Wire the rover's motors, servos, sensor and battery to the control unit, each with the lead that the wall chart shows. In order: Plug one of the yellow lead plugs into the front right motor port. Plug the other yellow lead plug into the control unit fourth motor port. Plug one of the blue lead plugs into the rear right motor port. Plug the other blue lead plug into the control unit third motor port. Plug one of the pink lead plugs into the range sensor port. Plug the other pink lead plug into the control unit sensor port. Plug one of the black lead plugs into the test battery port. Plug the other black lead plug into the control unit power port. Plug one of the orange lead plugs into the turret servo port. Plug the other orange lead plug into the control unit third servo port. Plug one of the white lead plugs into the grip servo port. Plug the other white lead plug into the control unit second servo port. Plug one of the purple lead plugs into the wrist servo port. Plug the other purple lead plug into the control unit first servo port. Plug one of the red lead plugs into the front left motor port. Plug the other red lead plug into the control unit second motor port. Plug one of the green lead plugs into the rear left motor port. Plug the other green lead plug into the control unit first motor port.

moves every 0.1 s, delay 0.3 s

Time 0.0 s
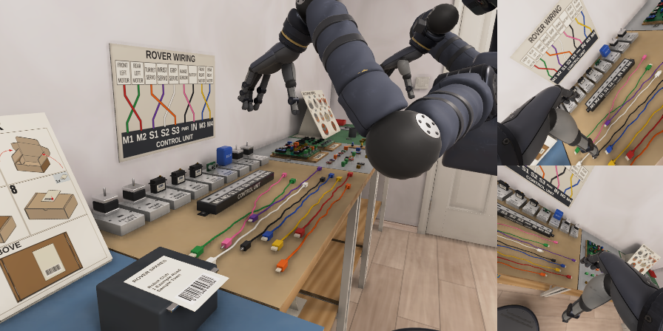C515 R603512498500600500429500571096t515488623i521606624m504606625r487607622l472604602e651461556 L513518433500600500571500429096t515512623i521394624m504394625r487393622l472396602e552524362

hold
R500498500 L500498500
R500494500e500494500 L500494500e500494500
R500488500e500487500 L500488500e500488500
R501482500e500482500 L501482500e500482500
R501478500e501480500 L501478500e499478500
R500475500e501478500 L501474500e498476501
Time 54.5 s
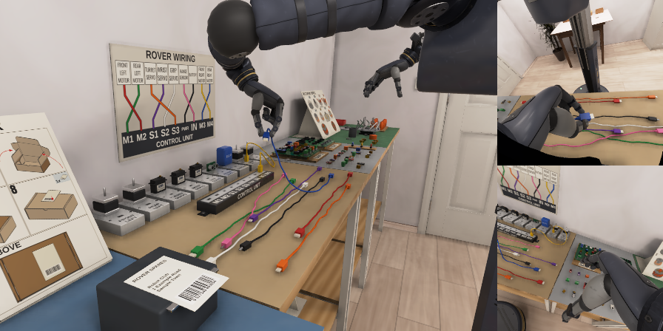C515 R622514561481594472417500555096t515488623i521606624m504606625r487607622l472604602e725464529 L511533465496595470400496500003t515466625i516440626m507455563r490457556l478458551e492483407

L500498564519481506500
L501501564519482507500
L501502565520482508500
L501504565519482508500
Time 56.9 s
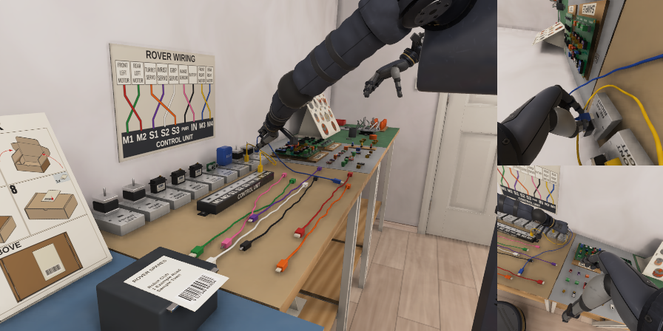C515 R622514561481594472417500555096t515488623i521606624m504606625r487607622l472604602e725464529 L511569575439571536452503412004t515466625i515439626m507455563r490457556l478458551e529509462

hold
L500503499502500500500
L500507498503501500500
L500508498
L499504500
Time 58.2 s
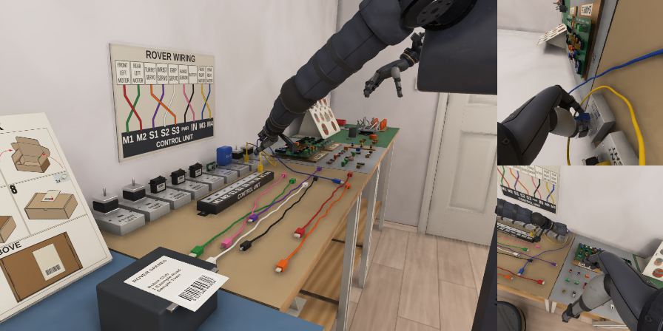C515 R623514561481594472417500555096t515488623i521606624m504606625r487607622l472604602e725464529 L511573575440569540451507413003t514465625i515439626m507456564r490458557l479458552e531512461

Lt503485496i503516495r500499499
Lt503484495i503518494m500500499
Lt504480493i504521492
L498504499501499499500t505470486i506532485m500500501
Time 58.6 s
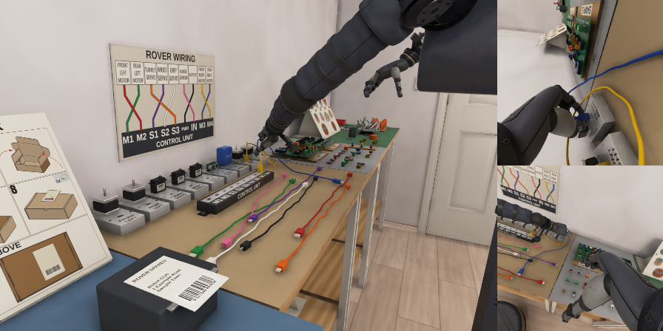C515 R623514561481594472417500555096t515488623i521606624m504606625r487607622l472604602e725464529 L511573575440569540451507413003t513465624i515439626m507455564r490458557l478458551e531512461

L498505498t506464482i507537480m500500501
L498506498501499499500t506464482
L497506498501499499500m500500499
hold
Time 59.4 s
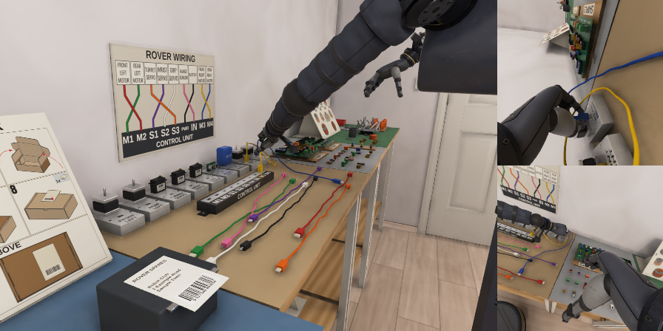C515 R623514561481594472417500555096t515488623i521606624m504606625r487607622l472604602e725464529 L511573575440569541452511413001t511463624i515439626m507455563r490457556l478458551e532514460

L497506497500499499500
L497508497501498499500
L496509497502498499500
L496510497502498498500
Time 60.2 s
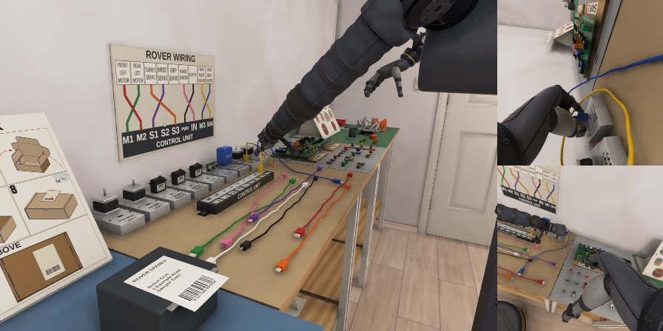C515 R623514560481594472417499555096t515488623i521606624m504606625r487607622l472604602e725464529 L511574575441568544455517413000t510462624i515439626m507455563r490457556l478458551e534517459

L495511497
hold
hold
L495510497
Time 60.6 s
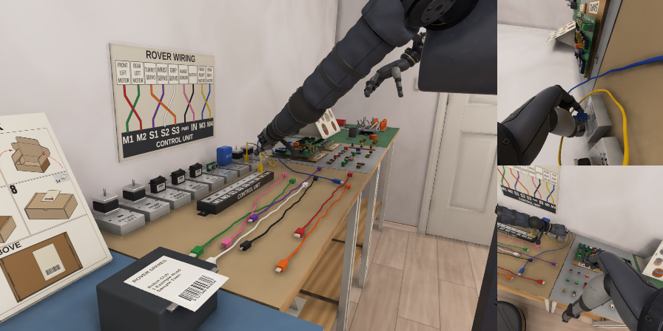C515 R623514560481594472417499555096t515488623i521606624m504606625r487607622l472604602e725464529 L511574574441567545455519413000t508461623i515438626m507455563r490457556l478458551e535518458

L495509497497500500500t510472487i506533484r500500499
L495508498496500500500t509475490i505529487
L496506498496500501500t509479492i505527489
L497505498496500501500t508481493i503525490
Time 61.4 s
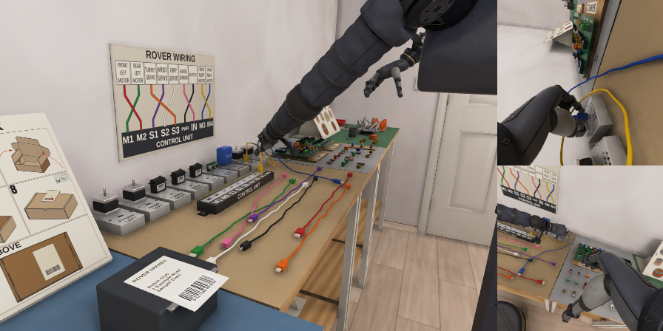C515 R623514560481594472417500555096t515488623i521606624m504606625r487607622l472604602e725464529 L511574575441568542454514413000t510460623i523439627m507455563r490457556l478458551e533516460

L498498500497501502500
L499496501497501501500t507487496i502517494
L501494501498501501500t506492498i500512496
L502492501498501501500t505493499i500511497m500500501r500500501
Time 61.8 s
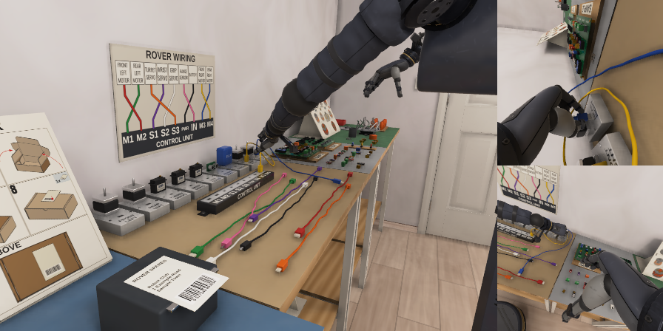C515 R622514561481594472417500555096t515488623i521606624m504606625r487607622l472604602e725464529 L511573575439569540452508413001t510463624i517438627m507455563r490457556l478458551e531513461

L502493501l500500501
L500493501499500501500i501510497m500500502
L500495500t503490497r500501501
hold
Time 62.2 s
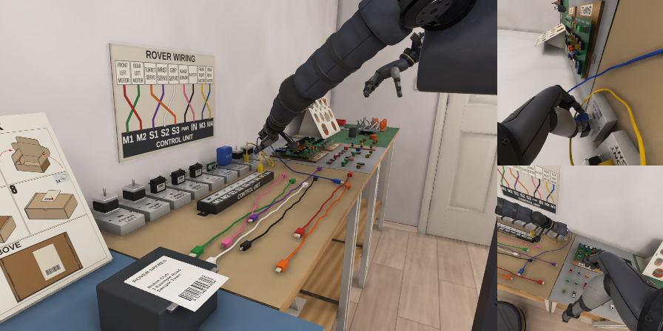C515 R622514561481594472417500555096t515488623i521606624m504606625r487607622l472604602e725464529 L511571575439569538451505413003t512465625i516439626m507455563r490457556l478458551e530511461

hold
hold
hold
L500506501499499502500
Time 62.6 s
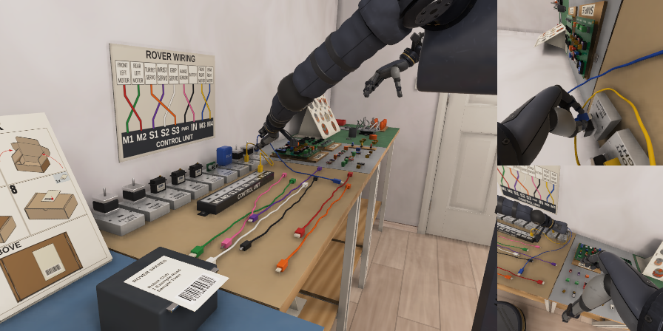C515 R622514561481594472417500555096t515488623i521606624m504606625r487607622l472604602e725464529 L511569575438569538451504413003t512465625i516439626m507455565r490458557l478458552e529510461

L499511501498499505500
L500510500
L500506500
L499504499501499500500
L500504499
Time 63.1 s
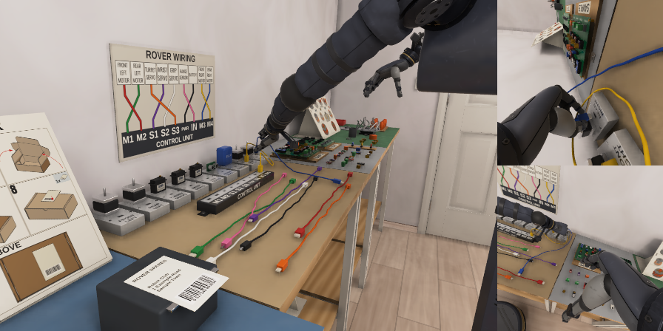C515 R622514561481594472417500555096t515488623i521606624m504606625r487607622l472604602e725464529 L511572575435567536452500412003t512465625i516439626m507455565r490458557l478458552e532511463

L500504498502500499500
L499504499t503489497i501512496
Lt503490497i502511497
Lt503488497i502512497m500500499
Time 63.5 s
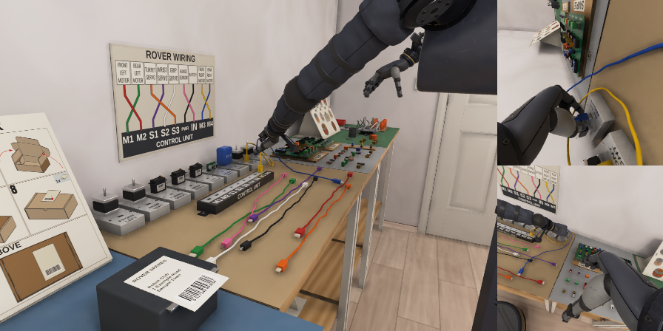C515 R622514561481594472417500555096t515488623i521606624m504606625r487607622l472604602e725464529 L511573575435567536452501412003t512465625i516439626m507455565r490458557l478458552e533512463

Lt503487496i502513496r499499499
Lt503485496i502515495l501500499
Lt504484495i503516494m500500499r500499499
Lt504482494i503517494l500500499
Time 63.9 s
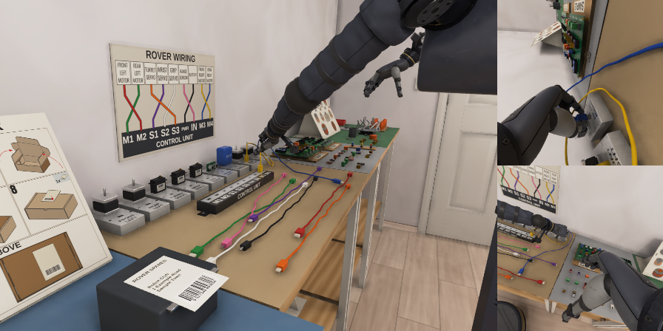C515 R623514561481594472417500555096t515488623i521606624m504606625r487607622l472604602e725464529 L511574575435566538452503412003t513465625i516439626m507455565r490458557l478458552e533513463

Lt504479492i503520492
L498504499500499499500t506468486i506531485m500500501l500500501
L498506499501499499500t507463481i508536480l501500500
L498507498501498499500t507463481m499500500
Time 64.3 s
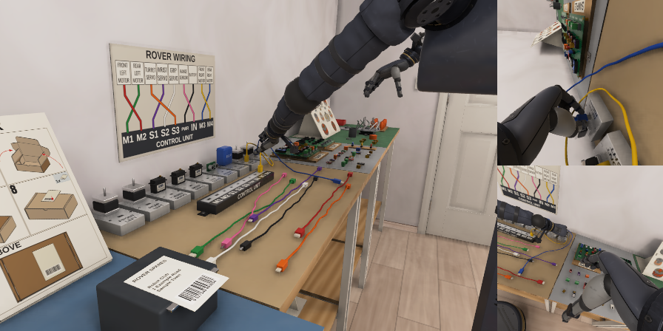C515 R623514561481594472417500555096t515488623i521606624m504606625r487607622l472604602e725464529 L511574575435566538452503412003t513465625i516440626m507455563r490457556l478458551e533513462

L498508498t508463481
L497510498500498500500m500500499
L496511497500498499500
L495512497500498499500
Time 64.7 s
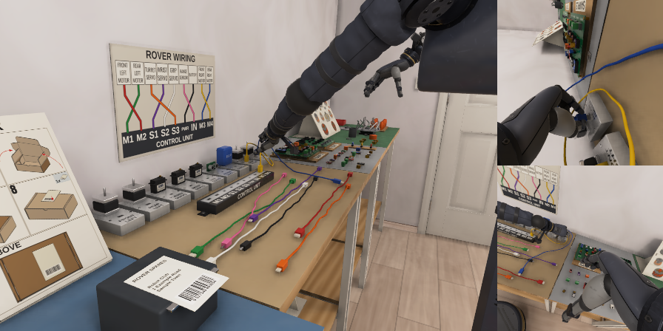C515 R623514560481594472417500555096t515488623i521606624m504606625r487607622l472604602e725464529 L511574575436566538453505412001t511464624i515440626m507455564r490457556l478458551e534514462

L494512497
hold
hold
Lt510483491i503513492r500500499
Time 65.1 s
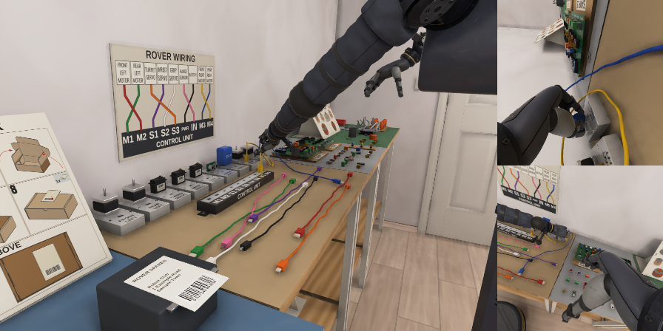C515 R623514560481594472417499555096t515488623i521606624m504606625r487607622l472604602e725464529 L511575575435566538455507411000t506462623i516441626m507455563r490457556l479458551e536515462

L499504498499499500500i502511494
Lt506511507i497485509m499501512r500503510l500503509
hold
L499505500i497488507
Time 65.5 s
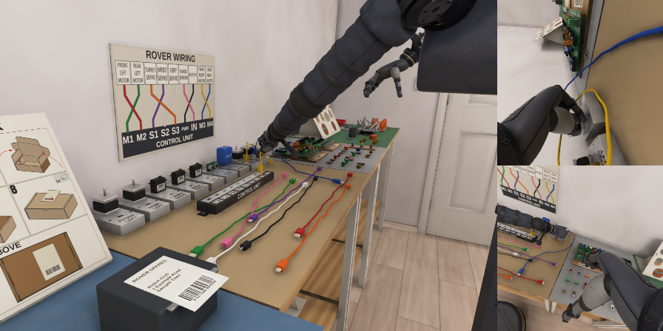C515 R623514561481594472417500555096t515488623i521606624m504606625r487607622l472604602e725464529 L510577575435566537455506411000t509447617i519461617m507455563r490457556l479458551e537515462

Lt508501501i499494503m500500502r500500502l500499501
L499502501t508499501i499495502m501500497r500500497l501499497
Lt507502501i499492503
L499502501m500500497r500500497
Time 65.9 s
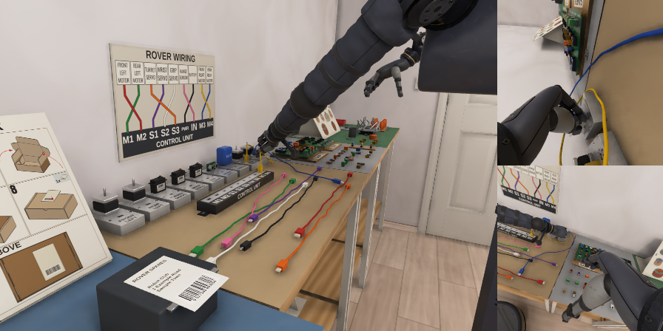C515 R623514560481594472417499555096t515488623i521606624m504606625r487607622l472604602e725464529 L510577574435566537456506411000t508452621i518458621m506456574r490460566l478462559e537515462

Li500493503m500500497r500499498l500499498
Lt506503501m500500497r500499498
Li500493503
Li500493503
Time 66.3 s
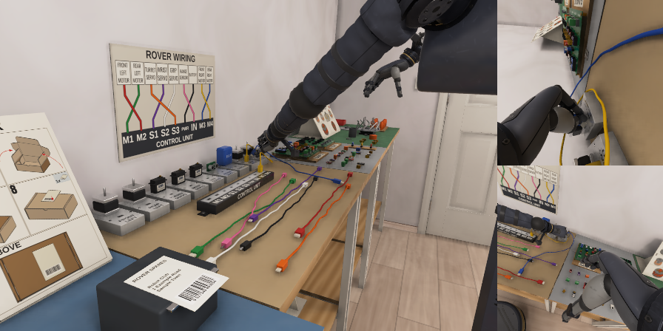C515 R622514561481594472417500555096t515488623i521606624m504606625r487607622l472604602e725464529 L510577574435566537456506410000t508451621i519458621m506456571r490460563l479461557e536515462

Lt505503502
L502500499i501492504
L509491495t504509502i500488504m500500502r500500501l500501501
L515480492t504517503i500482504m500500504r500501503l500501503
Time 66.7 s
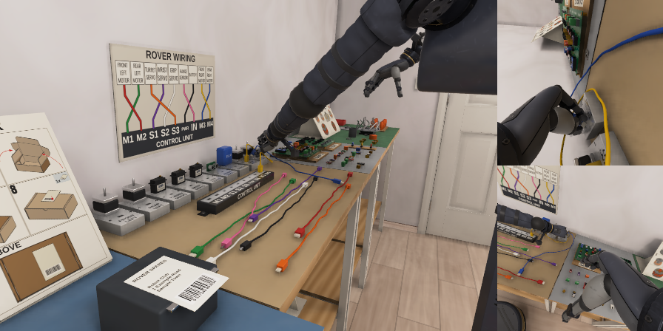C515 R623514560481594472417500555096t515488623i521606624m504606625r487607622l472604602e725464529 L510576574435566537456506410000t508452621i519458622m506456568r490459561l479460555e536515462

L516467491t503521502i499479503m500500505r500502503l500501504
L516462491t502515502r500501503
L513465492t501506500
L509475495i499498500r500499501
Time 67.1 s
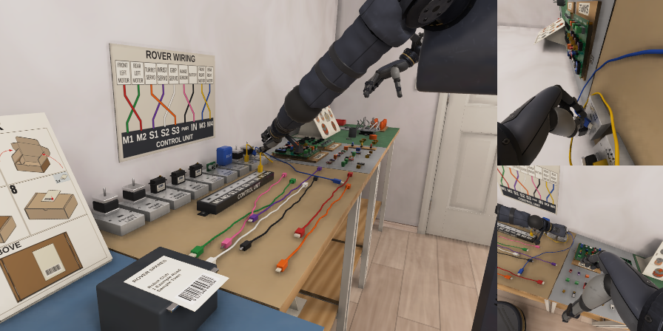C515 R622514561481594472417500555096t515488623i521606624m504606625r487607622l472604602e725464529 L514571572435566537456506410000t511463623i519444626m506456571r490460563l478461557e533517458

L504488498t502500501r500499501
Li498500500
L500500500i498501499
hold
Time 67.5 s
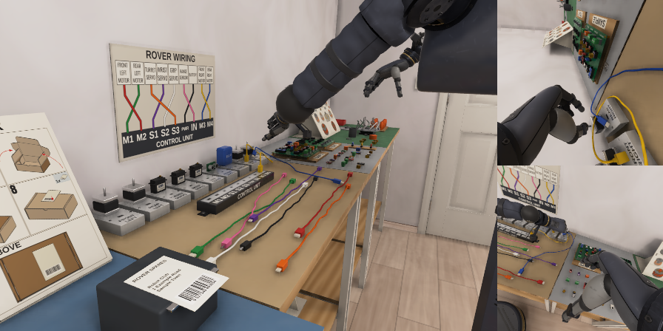C515 R622514561481594472417500555096t515488623i521606624m504606625r487607622l472604602e725464529 L519558569435566537456506411012t513472623i518434626m506456574r490460566l478461559e527517452

hold
Lt501500500
Li499500500
hold
L502497498t500503500i499497500
L506489493498500497500
L512479486496499494500
L518469479493498491500t501501500
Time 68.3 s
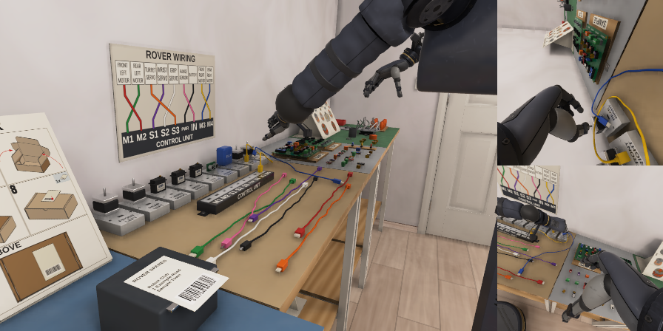C515 R622514561481594472417500555096t515488623i521606624m504606625r487607622l472604602e725464529 L519558569435566536456506410012t515472624i515435625m507456574r490460566l478461559e527517452

L524463473491498488500
L530460467490498484500
L535463462489497481500
L539472457488497479500e492497492
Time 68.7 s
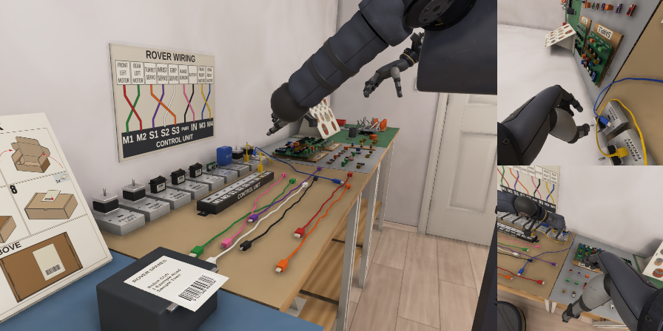C515 R622514561481594472417500555096t515488623i521606624m504606625r487607622l472604602e725464529 L526548562441575531458504409016t515475624i515432625m507456574r490460566l478461559e522515449

L541485453488496477500e496504488
L542500452489496476500e501513482
L541514454490496476500
L537529457491496477500
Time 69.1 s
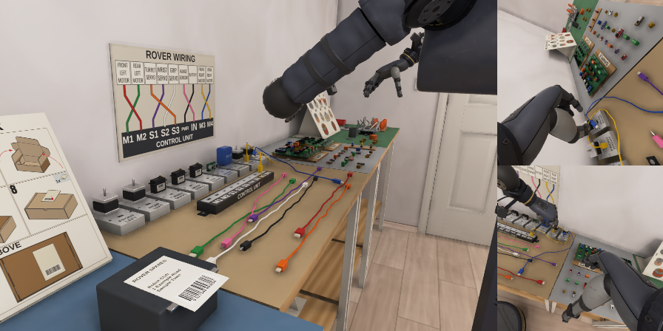C515 R622514561481594472417500555096t515488623i521606624m504606625r487607622l472604602e725464529 L542535545464592516462501408016t515475624i515432625m507456574r490460566l478461559e518514445

L534540461492496479500
L530548465493497482500
L526551471495498485500
L518551479496498489500
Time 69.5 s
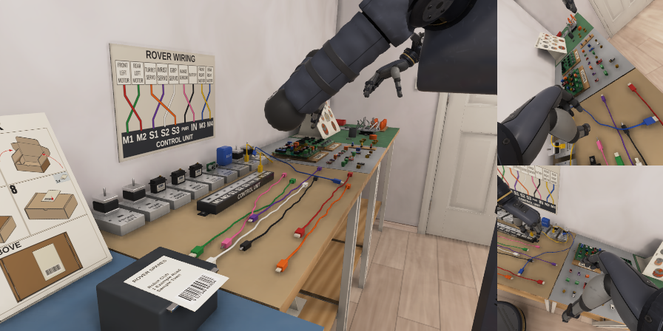C515 R622514561481594472417500555096t515488623i521606624m504606625r487607622l472604602e725464529 L558541528492600504466501406016t515475624i515432625m507456574r490460566l478461559e520521436

L511546486497499493500
L505537494
L502526498
L501513500
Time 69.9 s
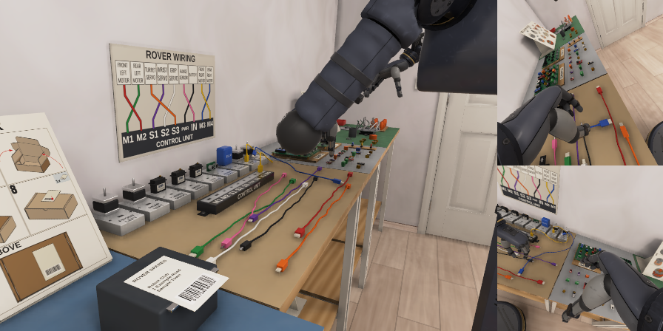C515 R622514561481594472417500555096t515488623i521606624m504606625r487607622l472604602e725464529 L570564514515599495470500404016t515475624i515432625m507456574r490460566l478461559e527532420

hold
hold
L499502501497502493500
L499506502494505486500
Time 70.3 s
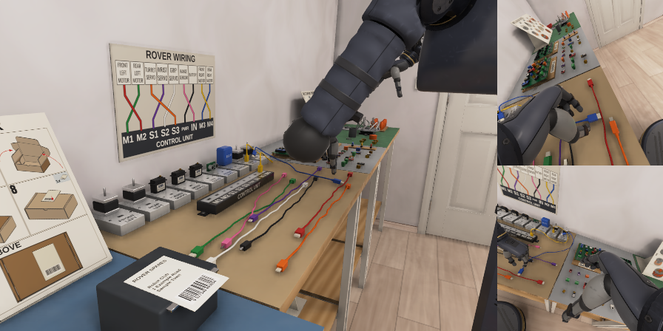C515 R622514561481594472417500555096t515488623i521606624m504606625r487607622l472604602e725464529 L571574513516599495470500405016t515475624i515432625m507456574r490460566l478461559e529533418

L499508503493507481500
L500509504492508479500
L500510503492507479500
L500511503493507482500
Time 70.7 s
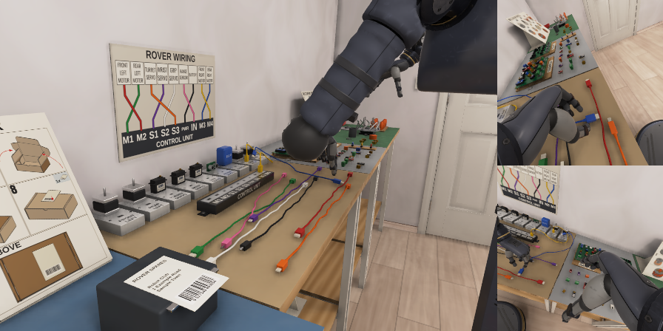C515 R623514561481594472417500555096t515488623i521606624m504606625r487607622l472604602e725464529 L571575513525596490467499406016t515475624i515432625m507456574r490460566l478461559e528532420

L501514501495505486500
L501515501496503491500
L501511499
hold
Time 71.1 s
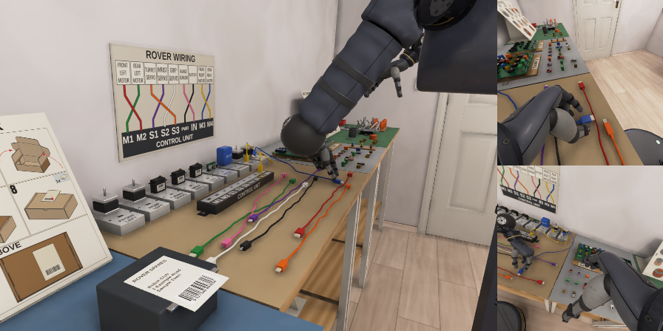C515 R622514561481594472417500555096t515488623i521606624m504606625r487607622l472604602e725464529 L572579514552582474455500411016t515475624i515432625m507456574r490460566l478461559e530531429

L500500499500500500500
hold
hold
hold
